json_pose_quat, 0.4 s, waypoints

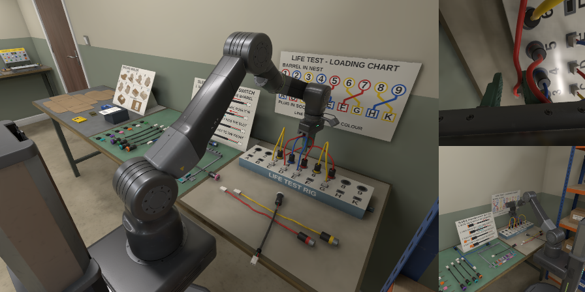R 711 -154 110, -1 0 -100, -98 19 1, 28. Base. Camera -144 -414 605, 65 56 -51, 65 -76 -2
{"arm": {"position": [0.711, -0.154, 0.110], "rotation": [0.002, 0.635, -0.772, -0.002], "gripper": 0.028}, "base": [0.000, 0.000, 0.000]}

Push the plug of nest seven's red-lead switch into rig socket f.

{"arm": {"position": [0.710, -0.152, 0.128], "rotation": [-0.001, 0.632, -0.775, -0.002]}}
